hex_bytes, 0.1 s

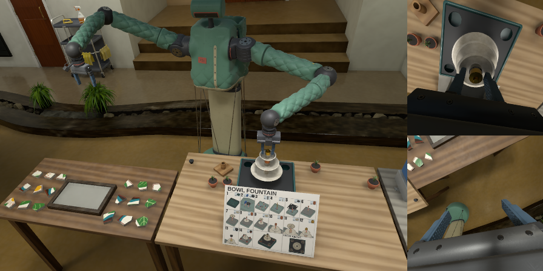R -773 721 1511, 0 100 0, -93 0 37, 110. L 245 978 1077, 0 100 0, 98 0 -19, 39. Base. Camera 1263, -6 62 79, 100 9 0

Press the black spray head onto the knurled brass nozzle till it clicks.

8008008008008008000008037FE7C1800800800A5C800800800
